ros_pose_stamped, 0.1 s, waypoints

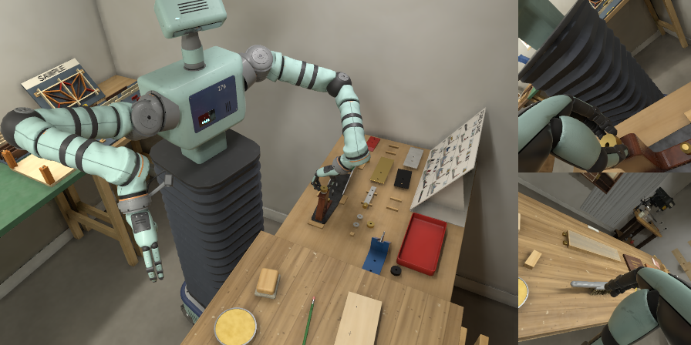R 397 -465 420, 0 0 -100, 87 -50 0, 81, tips 13 -10 103, 18 89 104, 3 90 105. L 356 217 138, -1 0 -100, 84 54 0, 17, tips 20 -24 104, 20 -51 105, 5 -55 105. Base. Camera 946 -677 1081, -55 54 -63, 72 69 -5
right_pose: {position: {x: 0.3973, y: -0.4655, z: 0.4199}, orientation: {x: -0.865, y: -0.502, z: -0.002, w: 0.001}}
right_gripper: {position: 0.0806}
right_thumb: {thumb_x: 0.0126, thumb_y: -0.0103, thumb_z: 0.1033}
right_index: {index_x: 0.0178, index_y: 0.0890, index_z: 0.1043}
right_middle: {middle_x: 0.0034, middle_y: 0.0896, middle_z: 0.1053}
left_pose: {position: {x: 0.3556, y: 0.2167, z: 0.1379}, orientation: {x: -0.482, y: -0.876, z: 0.000, w: 0.003}}
left_gripper: {position: 0.0166}
left_thumb: {thumb_x: 0.0200, thumb_y: -0.0238, thumb_z: 0.1039}
left_index: {index_x: 0.0203, index_y: -0.0507, index_z: 0.1046}
left_middle: {middle_x: 0.0055, middle_y: -0.0554, middle_z: 0.1052}
base: {forward: 0.0000, left: 0.0000, turn_left: 0.000}

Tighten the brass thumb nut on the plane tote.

right_pose: {position: {x: 0.3978, y: -0.4655, z: 0.4201}, orientation: {x: -0.865, y: -0.502, z: -0.003, w: 0.001}}
left_pose: {position: {x: 0.3558, y: 0.2150, z: 0.1380}, orientation: {x: -0.318, y: -0.948, z: 0.000, w: -0.001}}
left_gripper: {position: 0.0242}
left_thumb: {thumb_x: 0.0170, thumb_y: -0.0188, thumb_z: 0.1039}
left_index: {index_x: 0.0203, index_y: -0.0577, index_z: 0.1046}
left_middle: {middle_x: 0.0055, middle_y: -0.0614, middle_z: 0.1053}
base: {forward: 0.0001, left: -0.0001, turn_left: -0.001}
